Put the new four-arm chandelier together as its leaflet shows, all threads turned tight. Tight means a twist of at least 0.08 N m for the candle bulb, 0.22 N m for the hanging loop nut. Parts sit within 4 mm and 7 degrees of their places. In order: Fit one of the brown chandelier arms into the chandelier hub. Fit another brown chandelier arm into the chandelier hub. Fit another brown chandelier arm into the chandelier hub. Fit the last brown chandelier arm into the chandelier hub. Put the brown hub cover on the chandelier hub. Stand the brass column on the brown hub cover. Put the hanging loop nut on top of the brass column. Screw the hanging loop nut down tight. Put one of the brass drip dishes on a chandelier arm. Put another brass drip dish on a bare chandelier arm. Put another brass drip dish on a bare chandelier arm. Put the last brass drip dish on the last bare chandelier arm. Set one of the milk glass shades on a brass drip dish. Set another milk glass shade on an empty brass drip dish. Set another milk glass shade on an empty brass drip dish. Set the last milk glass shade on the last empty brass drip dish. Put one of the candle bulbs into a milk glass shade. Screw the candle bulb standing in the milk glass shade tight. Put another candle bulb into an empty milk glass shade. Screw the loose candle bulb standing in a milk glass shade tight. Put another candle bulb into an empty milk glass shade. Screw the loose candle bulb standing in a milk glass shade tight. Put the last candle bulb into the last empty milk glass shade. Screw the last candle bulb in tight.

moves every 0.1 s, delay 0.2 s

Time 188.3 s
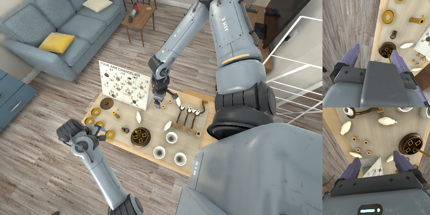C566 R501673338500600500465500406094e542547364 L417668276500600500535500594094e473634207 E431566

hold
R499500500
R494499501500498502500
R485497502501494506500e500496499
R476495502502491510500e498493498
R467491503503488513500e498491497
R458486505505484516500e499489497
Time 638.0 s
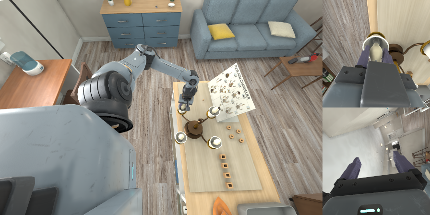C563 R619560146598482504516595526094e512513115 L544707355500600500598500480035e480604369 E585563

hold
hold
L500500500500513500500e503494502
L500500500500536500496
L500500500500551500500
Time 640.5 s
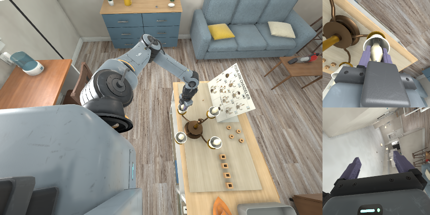C563 R619561146598482504516595526094e512513115 L544707355501600500461500592033e486594372 E585563

L500501500501556500500
L500501500501556500500
L500500500500556500500e506495500
L500500500500557500500
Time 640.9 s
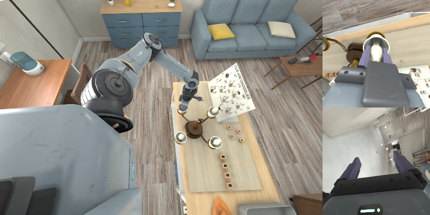C563 R619561146598482504516595526094e512513115 L544708355501600500545500589033e487593372 E585563

L500500500501556500500
L499500500500543500500
L500500500500521501500
hold
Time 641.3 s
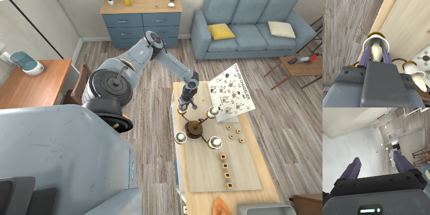C563 R619561146598482504516595526094e512513115 L544708355501600500597499524033e489591372 E585563

hold
hold
L499500500500500500512
hold
hold
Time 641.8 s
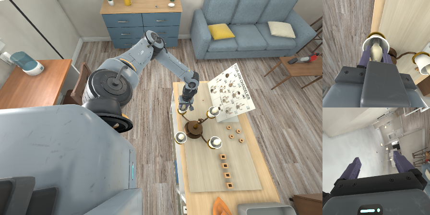C563 R619561146598482504516595526094e512513115 L544708355500600500600500506033e489591372 E585563

L500500500
hold
hold
L500500500500487500500
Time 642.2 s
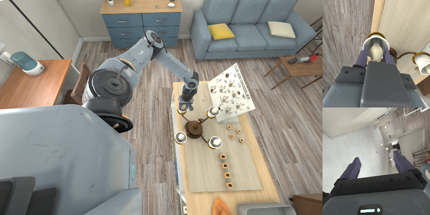C563 R619561146598482504516595526094e512513115 L544708355500600500600500506045e489591372 E585563

L500500500500465500500
L500500500500450500500
L500500500500445500500
L500500500500444500500
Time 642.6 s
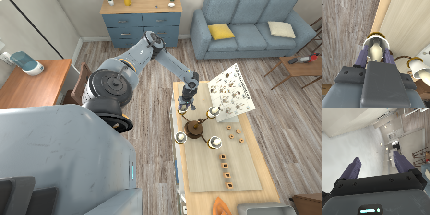C563 R619561146598482504516595526094e512513115 L544708355500600500595500531045e489592372 E585563

L500500500500444500500
L500500500500444500500
L500500500500445500500e499501500
L500501500500445500500
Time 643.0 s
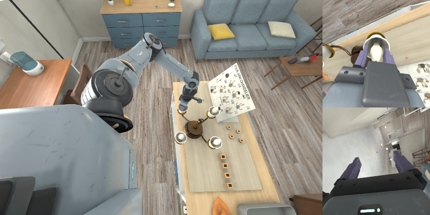C563 R619561146598482504516595526094e512513115 L544708355500600500540500592045e487593372 E585563

L501500500500444500500
L499500500500445500500
L500500500500445500500
L500500500500445500500
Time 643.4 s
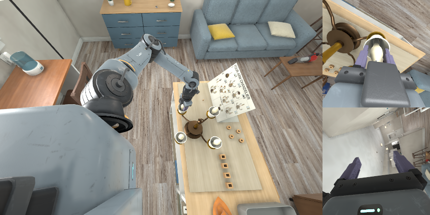C563 R619560146598482504516595526094e512513115 L544708355500600500457500591045e487595371 E585563

L500500500500445500500
L500500500500444500500
L500500500500444500500
L500500500500458500500
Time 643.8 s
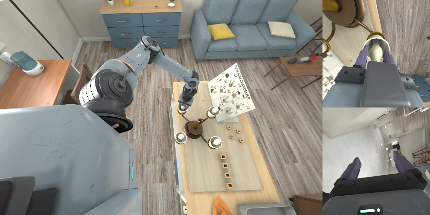C563 R619560146598482504516595526094e512513115 L544708355500600500404500528045e485597371 E585563

L500500500500480500500
L500500500
hold
hold
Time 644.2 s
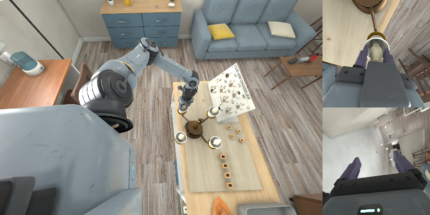C563 R619560146598482504516595526094e512513115 L544708355500600500405500469045e484598371 E585563

L500500500500500500497
hold
hold
L500500500500501500497
hold
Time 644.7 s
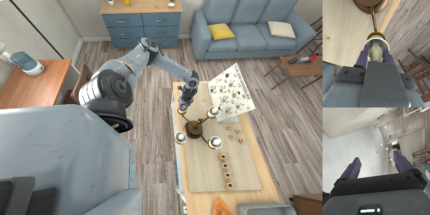C563 R619560146598482504516595526094e512513115 L544708355500600500405500468042e484598371 E585563

L500500500500500500497
hold
L500500500500500500497
hold
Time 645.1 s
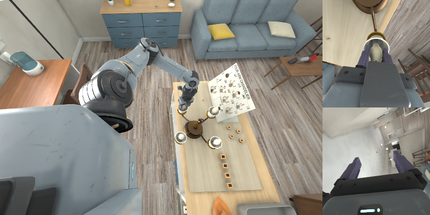C563 R619560146598482504516595526094e512513115 L544708355500600500405500469037e484598371 E585563

L500500500500500500497
hold
L500500500500500500497
L500500500500512500500
L500500500500533500497e504494501
L500500500500547500500
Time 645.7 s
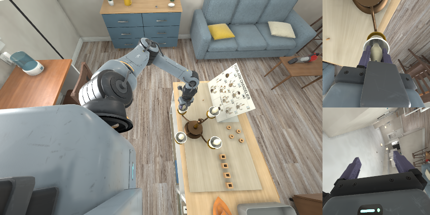C563 R619560146598482504516595526094e512513115 L544708355500600500405500469033e484598371 E585563

L500500500500552500500
L499500499500553500500
L499500499500553500500
L500500499500552501500
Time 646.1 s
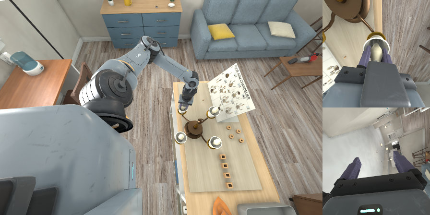C563 R619561146598482504516595526094e512513115 L544708355501600500405500531033e485596371 E585563

L500500499500552501500
L500501499500553500500
L500501499500554499500
L500501498500554500500
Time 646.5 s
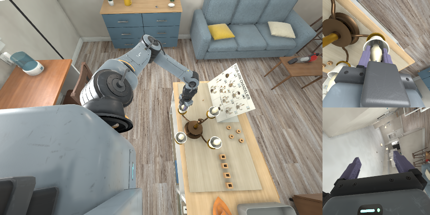C563 R619561146598482504516595526094e512513115 L544708355500600500455500589034e486595371 E585563

L500501497500553500500
L501501497499553500500
L501501497499554500500
L501500497499542500500
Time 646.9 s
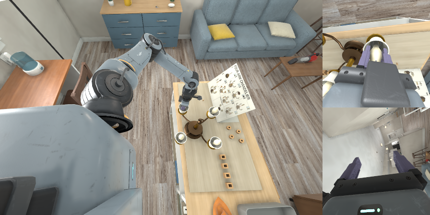C563 R619561146598482504516595526094e512513115 L543708355500600501533499594034e487593372 E585563

L499500497500520500500
hold
hold
hold
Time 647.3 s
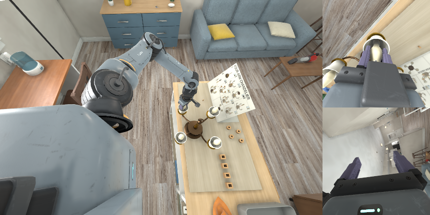C563 R619561146598482504516595526094e512513115 L544708355501600501579499561034e488593372 E585563

L500501500
L501500500
hold
hold
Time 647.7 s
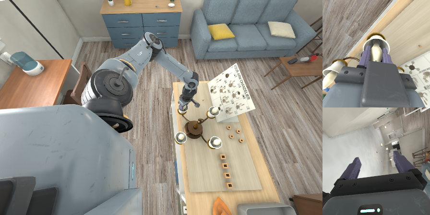C563 R619561146598482504516595526094e512513115 L544708355501600500579499561033e488593372 E585563

L500500500499500500512
hold
hold
L500500499
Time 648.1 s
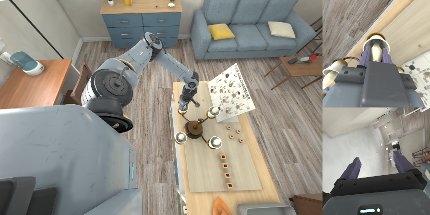C563 R619561146598482504516595526094e512513115 L544708355501600500579500561033e488593372 E585563

hold
hold
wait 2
L499486500
L497471499501500500500
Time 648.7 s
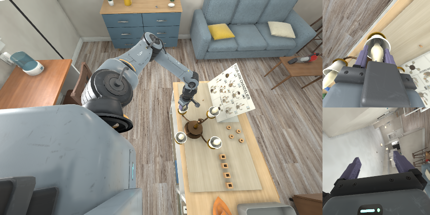C563 R619561146598482504516595526094e512513115 L544708355500600499579500561045e488593372 E585563

L492461495502500498500
L485459488504500495500
L480466486509500489500
L479475485512500484500
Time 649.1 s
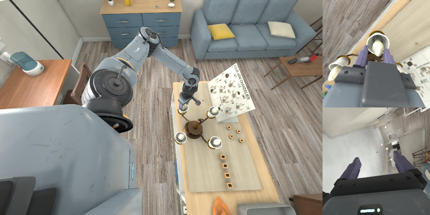C563 R619561146598482504516595526094e512513115 L542697354502600501579498561045e483587374 E585563

L478481483512501483500
L478482483511500484500
L477481483508500488500
L475481482505500493500
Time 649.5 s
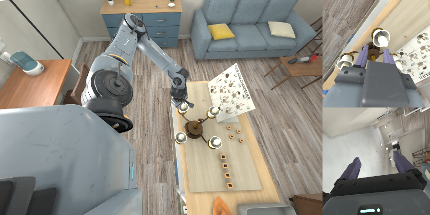C563 R619561146598482504516595526094e512513115 L533685347523596517577472558045e469577378 E585563

L478484484
L482488486
L489494492
hold
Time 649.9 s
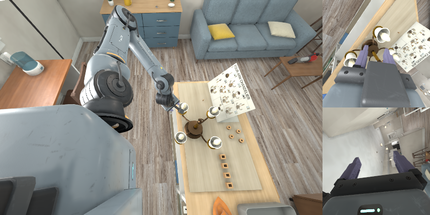C563 R619561146598482504516595526094e512513115 L523677339534591525572458555045e462571378 E585563

L500500500
hold
hold
hold
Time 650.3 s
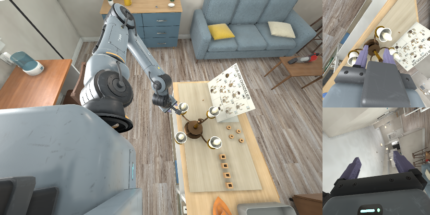C563 R619561146598482504516595526094e512513115 L520675337534591525572458555045e461570378 E585563

hold
hold
hold
hold
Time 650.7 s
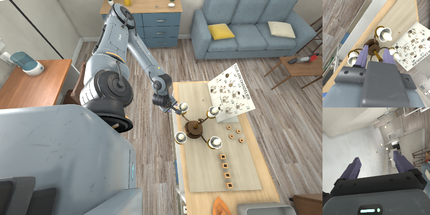C563 R619561146598482504516595526094e512513115 L520675337534591525572458555045e461570378 E585563

hold
hold
hold
hold
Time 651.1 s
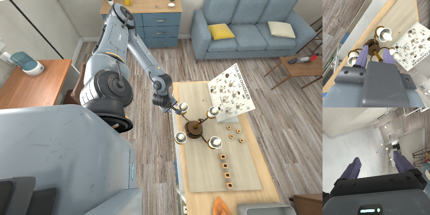C563 R619561146598482504516595526094e512513115 L520675337534591525572458555045e461570378 E585563

done
